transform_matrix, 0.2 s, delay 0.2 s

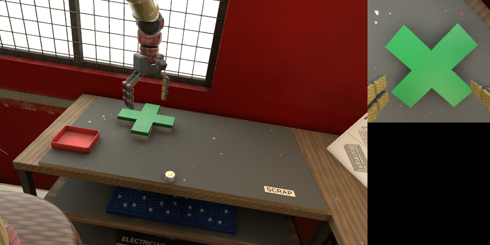R 688 -185 108, -5 -3 -100, 64 -77 -1, 132. Camera -134 -265 546, 85 -6 -52, 1 -99 13
matrix: 0.769 0.637 -0.046 0.688 0.637 -0.771 -0.030 -0.185 -0.055 -0.006 -0.998 0.108; gripper: 0.132

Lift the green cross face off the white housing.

matrix: 0.776 0.631 -0.002 0.702 0.631 -0.776 0.003 -0.176 0.000 -0.003 -1.000 0.091
